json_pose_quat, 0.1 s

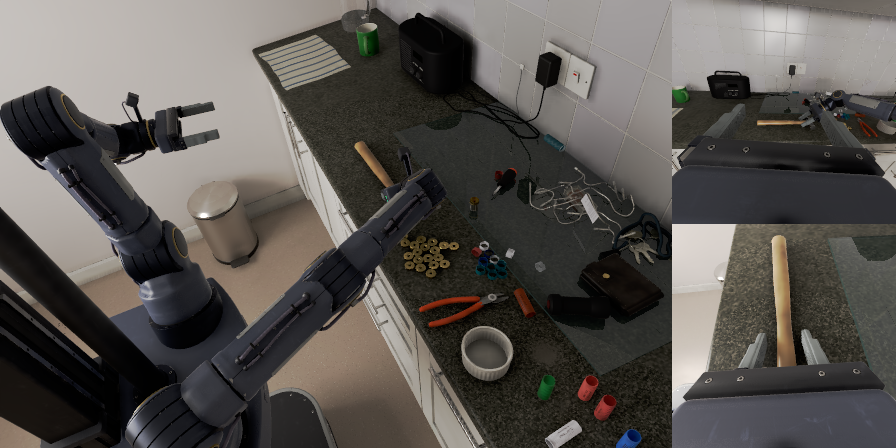R 639 257 22, 0 77 -64, 100 0 0, 50. L 271 412 301, 99 -9 -7, -10 -100 -2, 110. Camera 307 -559 844, 13 68 -72, 92 -35 -17
{"right": {"position": [0.639, 0.257, 0.022], "rotation": [0.301, -0.641, -0.640, -0.297], "gripper": 0.050}, "left": {"position": [0.271, 0.412, 0.301], "rotation": [0.025, 0.730, -0.043, 0.681], "gripper": 0.110}}

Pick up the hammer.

{"right": {"position": [0.639, 0.257, 0.017], "rotation": [0.300, -0.641, -0.640, -0.299]}, "left": {"rotation": [0.024, 0.730, -0.043, 0.682]}}
